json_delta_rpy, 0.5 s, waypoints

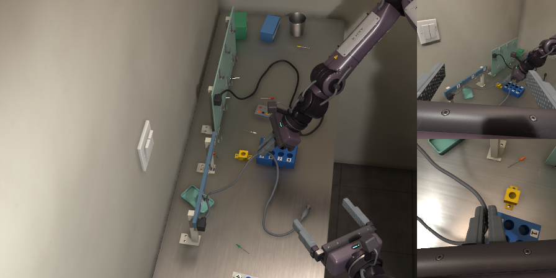R 494 -339 902, 63 11 -77, 18 -98 0, 5. L 387 84 1219, 47 -88 -7, -88 -46 -10, 110. Camera 530 819 2381, 6 -63 -77, -100 -1 -7

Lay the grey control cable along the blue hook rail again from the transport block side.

{"right": {"position": {"x": 74.2, "y": -54.1, "z": 91.6}, "rotation": {"roll": 0.5, "pitch": -1.9, "yaw": 7.9}, "grip": 0.00}, "left": {"position": {"x": 0.8, "y": 0.2, "z": -0.3}}}
